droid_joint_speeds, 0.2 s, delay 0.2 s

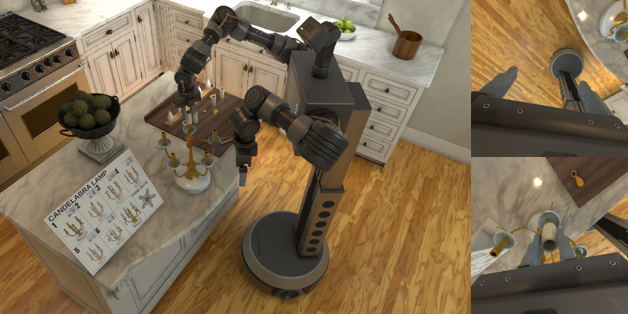R joints 117 5 -118 83 -68 29 48, 565 -77 309, 0 0 -100, -87 -49 1, 26. L joints 159 50 -131 131 -78 41 160, 360 361 441, 0 0 -100, 0 -100 0, 110. Torso joints 919. Base. Camera 444 1156 1341, -5 -69 -73, -100 4 4

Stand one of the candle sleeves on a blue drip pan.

[-0.12, 0.00, -0.06, 0.03, 0.10, -0.12, 0.05, 0.82, 0.01, 0.00, 0.00, 0.00, 0.00, 0.01, 0.00, 0.00, -0.002, 0.000, 0.000, 0.00]
